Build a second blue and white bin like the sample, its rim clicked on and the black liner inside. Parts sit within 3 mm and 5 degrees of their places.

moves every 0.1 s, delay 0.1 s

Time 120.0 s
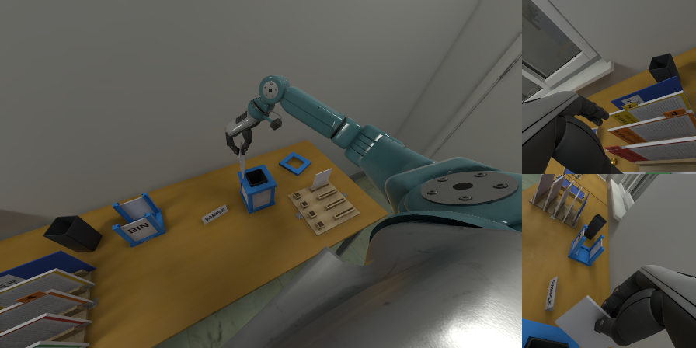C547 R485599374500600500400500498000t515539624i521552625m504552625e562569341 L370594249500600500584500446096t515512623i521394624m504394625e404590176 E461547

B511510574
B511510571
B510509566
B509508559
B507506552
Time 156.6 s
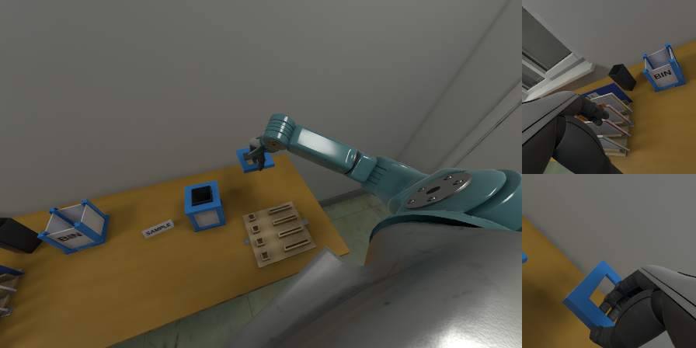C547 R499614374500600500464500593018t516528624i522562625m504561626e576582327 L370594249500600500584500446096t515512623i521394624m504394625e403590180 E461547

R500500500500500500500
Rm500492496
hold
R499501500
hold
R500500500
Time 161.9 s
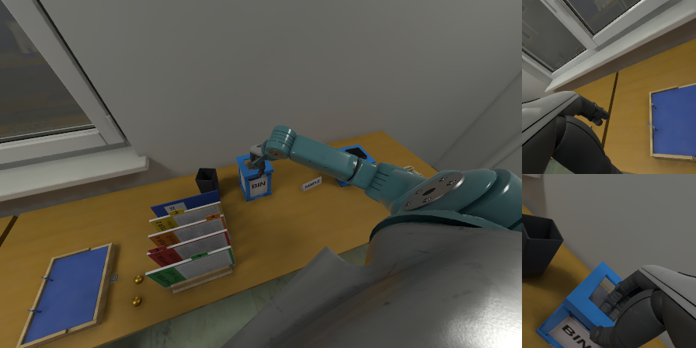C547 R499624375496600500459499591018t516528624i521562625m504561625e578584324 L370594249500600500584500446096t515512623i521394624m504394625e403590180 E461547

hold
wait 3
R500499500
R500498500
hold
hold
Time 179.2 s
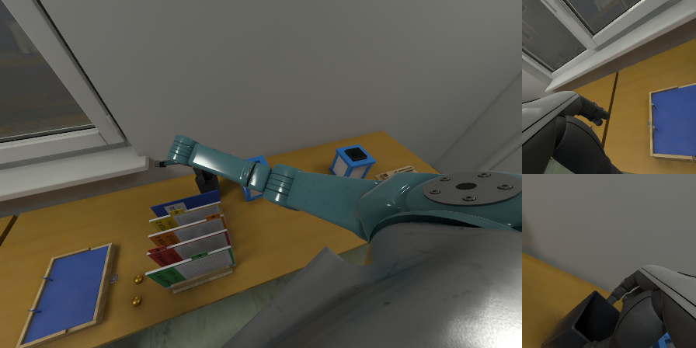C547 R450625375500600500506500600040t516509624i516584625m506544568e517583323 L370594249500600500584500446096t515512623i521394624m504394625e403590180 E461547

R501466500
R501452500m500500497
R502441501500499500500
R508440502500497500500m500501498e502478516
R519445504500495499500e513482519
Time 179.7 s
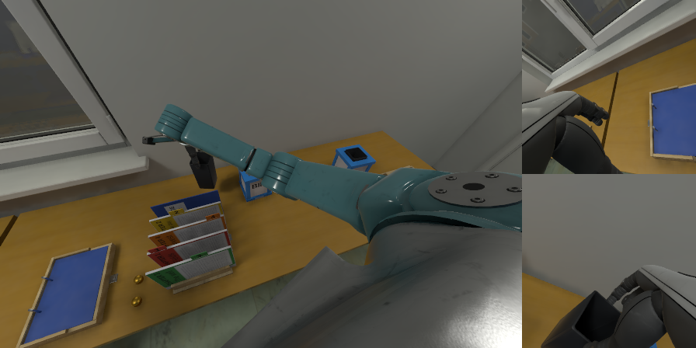C547 R451600375499600500504500600040t515509624i516584625m506544564e517576329 L370594249500600500584500446096t515512623i521394624m504394625e404590180 E461547

R533458507499492499500e527491519
R547474511499488500500
R557486514500485500500
R562495514500484500500
R559499513500484499500
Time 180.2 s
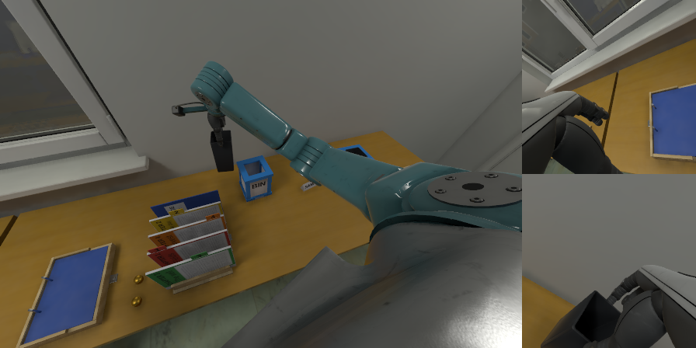C547 R476587381499600500481499598040t515509624i516584625m506545563e541576337 L370594249500600500584500446096t515512623i521394624m504394625e403590180 E461547

R551501511499486499500
R540500509499490500500
R526500506500494500500
R514500503500497500500
R505500501
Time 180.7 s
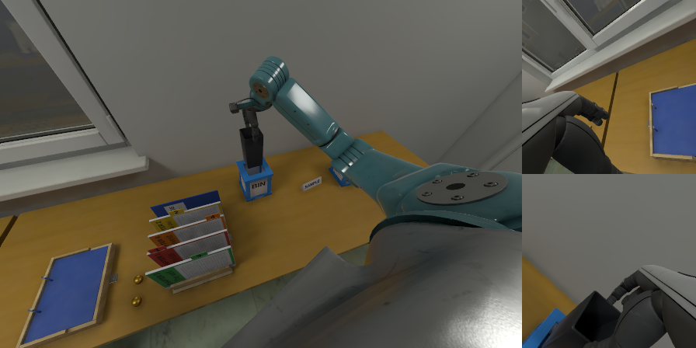C547 R495587385500600500465500594040t515509624i516584625m506545563e560577336 L370594249500600500584500446096t515512623i521394624m504394625e403590180 E461547

hold
hold
R500506500
R500513500
R500520500
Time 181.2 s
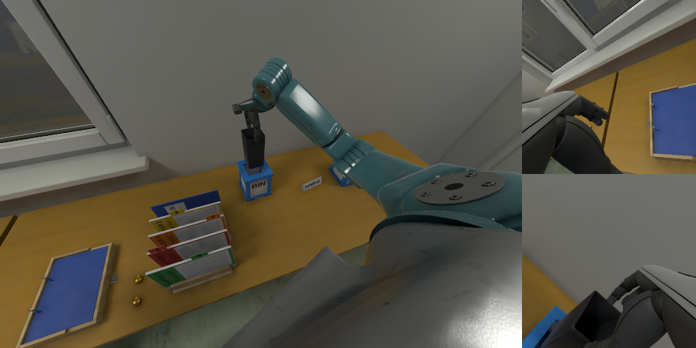C547 R495589385500600500465500594040t515509624i516584625m506545563e561578335 L370594249500600500584500446096t515512623i521394624m504394625e403590180 E461547

R500524500
R500529500
R500533500
R500536500e508510490
R500537500
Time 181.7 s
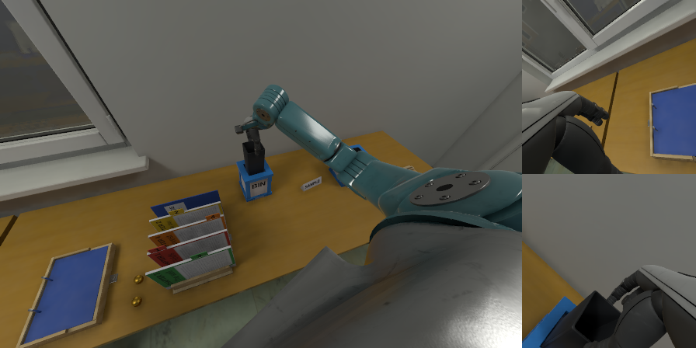C547 R495606385500600500465500594040t515509624i516584625m506545563e564583331 L370594249500600500584500446096t515512623i521394624m504394625e403590180 E461547

R500538500
R500536499
R500528500
R500518500
R500509500
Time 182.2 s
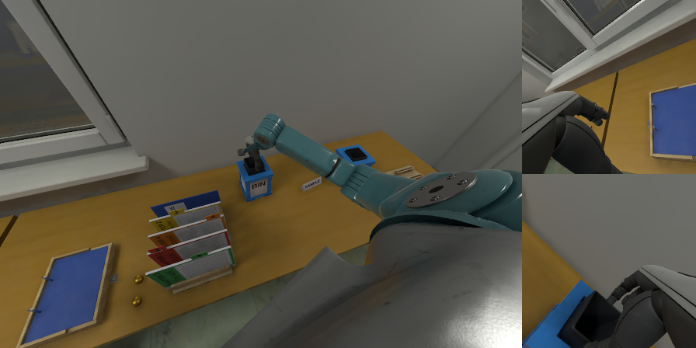C547 R495622385500600500465500594040t515509624i516584625m506545563e566588326 L370594249500600500584500446096t515512623i521394624m504394625e403590180 E461547

Rt502513499i500488499
hold
hold
R500501500500499500500
R500503500
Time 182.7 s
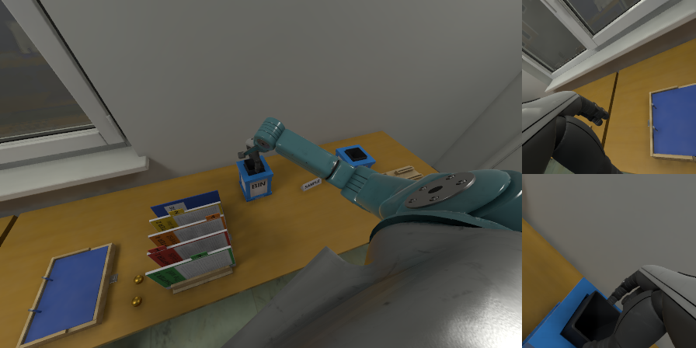C547 R495623385500600500465500594040t516509624i515584625m506545563e566588326 L370594249500600500584500446096t515512623i521394624m504394625e403590180 E461547

R500505500
R500505500
R500505500t499513499
R500504500
hold
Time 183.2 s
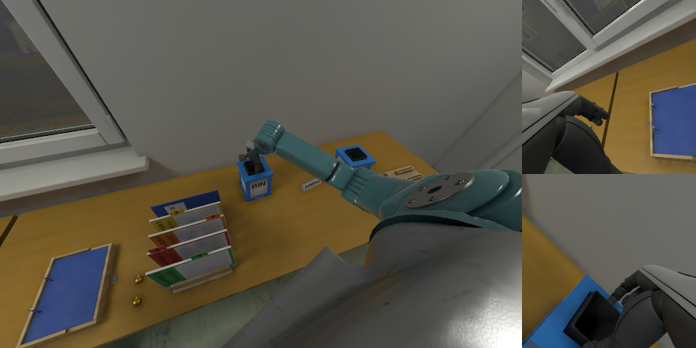C547 R495625385500600500464500593040t516509624i515584625m506545563e566589325 L370594249500600500584500446096t515512623i521394624m504394625e403590180 E461547

hold
hold
R500500500t500506500i500494500
Rt501500500i500499500
Rt500499500i500501500
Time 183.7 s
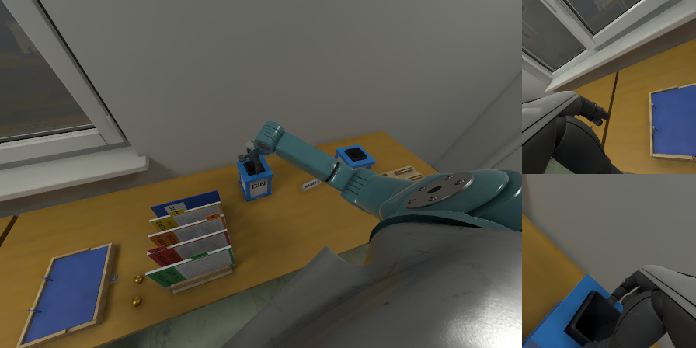C547 R495626385500600500464500593041t515508624i514585625m506545563e566589325 L370594249500600500584500446096t515512623i521394624m504394625e403590180 E461547

Rt500499500i500502500
Rt500498500i500502500
Rt500497500i500502500
Rt500494500i501506500m500499504
Rm500499507
Rm500499507
Rm500500506
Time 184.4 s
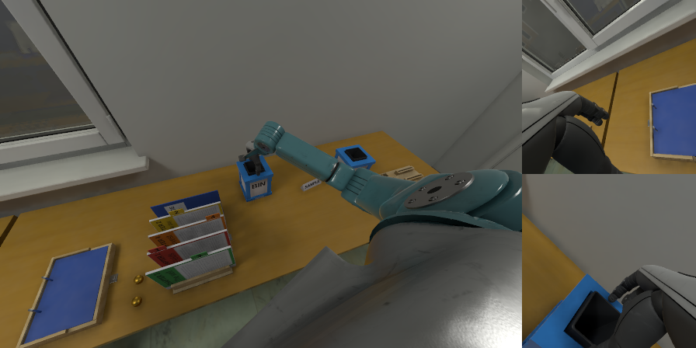C547 R495626385500600500464500593051t515502624i515592625m506544568e566589325 L370594249500600500584500446096t515512623i521394624m504394625e403590180 E461547

Rm500500504
Rm500500503
hold
hold
R500495500t500495500i500505500
R500488499t500491500i500509500
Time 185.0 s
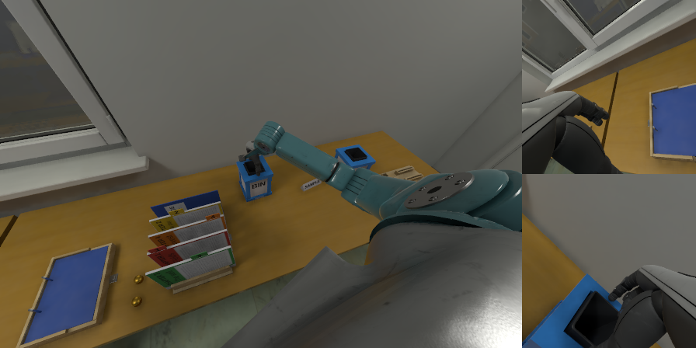C547 R495625385500600500464500593052t515501624i515593625m506543574e566589325 L370594249500600500584500446096t515512623i521394624m504394625e403590180 E461547

R501478499
R503472497
R510468488
R517467479
R521472474
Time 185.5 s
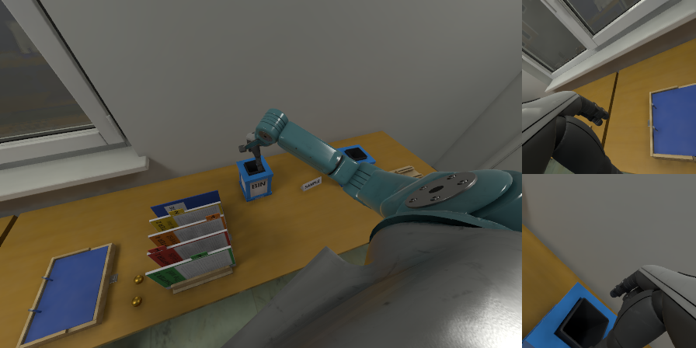C547 R498612381500600500464500593065t515492624i515601625m506543574e571585327 L370594249500600500584500446096t515512623i521394624m504394625e404590180 E461547

R521478474
R516486480
R510492488
R505497494
Re503496501
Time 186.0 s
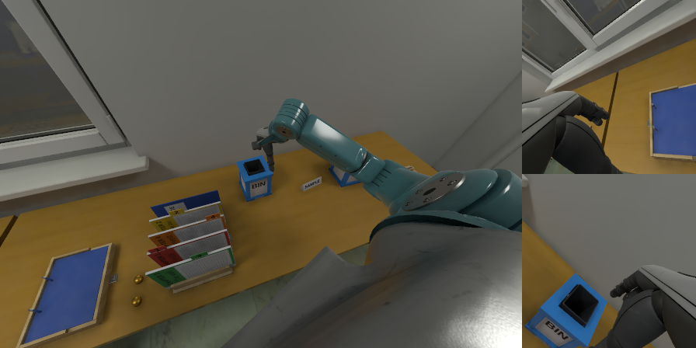C547 R506603372500600500464500593065t515492624i515601625m506543574e579583325 L370594249500600500584500446096t515512623i521394624m504394625e403590180 E461547

R500500500
hold
hold
hold
hold
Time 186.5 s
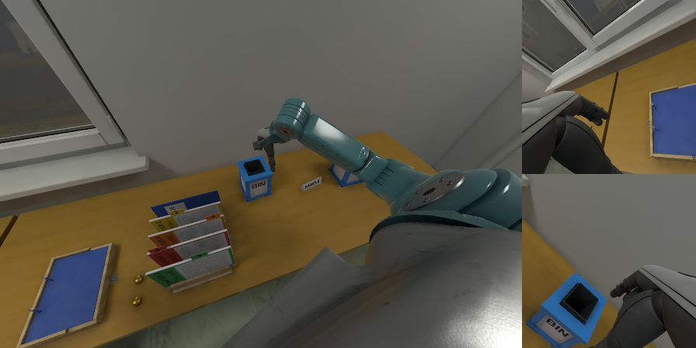C547 R506603371500600500464500593065t515492624i515601625m506543574e579582325 L370594249500600500584500446096t515512623i521394624m504394625e403590180 E461547

hold
hold
hold
hold
hold
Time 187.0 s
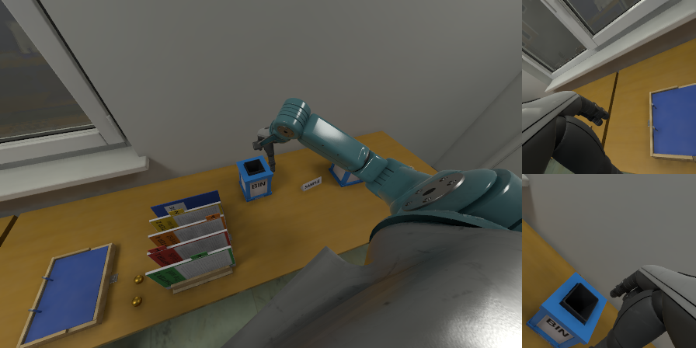C547 R506603371500600500464500593065t515492624i515601625m506543574e579582325 L370594249500600500584500446096t515512623i521394624m504394625e403590180 E461547

done
